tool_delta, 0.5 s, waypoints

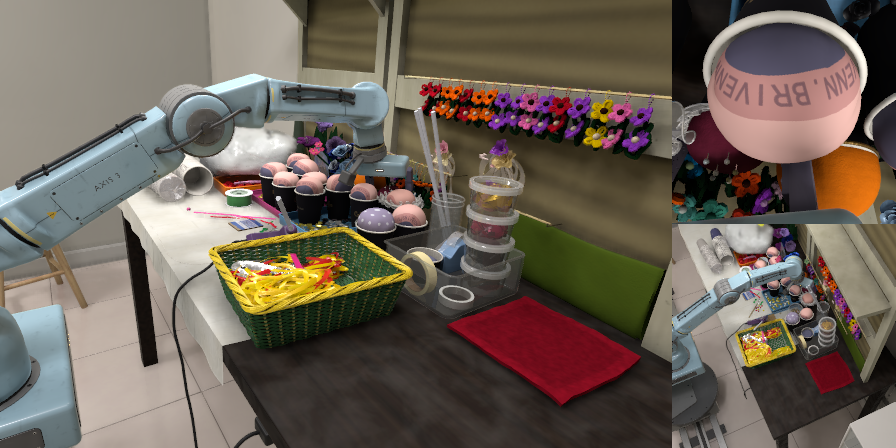R 95 264 907, 18 96 21, -92 9 39, 72. Camera 335, 2 35 94, 100 -5 0

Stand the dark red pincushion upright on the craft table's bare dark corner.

R500500512500500499500
